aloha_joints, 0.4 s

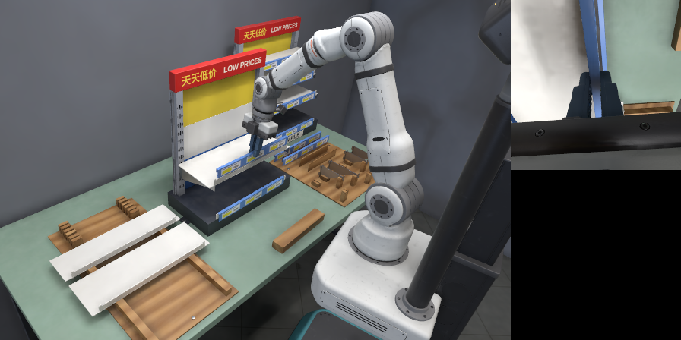R joints 15 22 113 12 45 -101, 529 -92 238, 5 14 -99, -98 21 -2, 9. Torso joints 450. Base. Camera -20 883 937, 40 -72 -57, -84 -53 8
[0.261, 0.382, 1.965, 0.202, 0.793, -1.760, 0.08, 0.450, 0.000, 0.000, 0.000]

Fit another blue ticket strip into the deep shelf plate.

[0.261, 0.415, 1.971, 0.210, 0.756, -1.771, 0.00, 0.450, 0.000, 0.000, 0.000]
